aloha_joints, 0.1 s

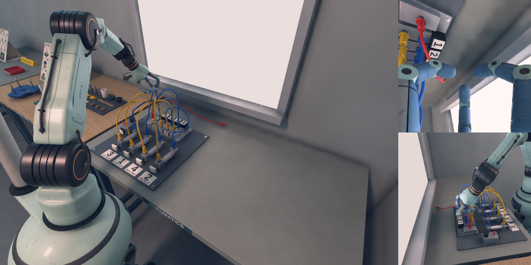R joints -35 35 80 -39 52 58, 584 268 207, 44 -23 -87, 89 3 45, 31, tips 0 -23 133, 21 12 133, -20 12 133. Torso joints 303. Base. Camera -125 -522 693, 65 46 -60, 57 -82 -1
[-0.603, 0.613, 1.394, -0.672, 0.906, 1.011, 0.22, 0.000, -0.023, 0.133, 0.021, 0.012, 0.133, -0.020, 0.012, 0.133, 0.303, 0.000, 0.000, 0.000]

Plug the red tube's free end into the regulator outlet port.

[-0.576, 0.625, 1.369, -0.693, 0.902, 0.837, 0.21, 0.000, -0.023, 0.133, 0.021, 0.012, 0.133, -0.021, 0.012, 0.133, 0.303, 0.000, 0.000, 0.000]
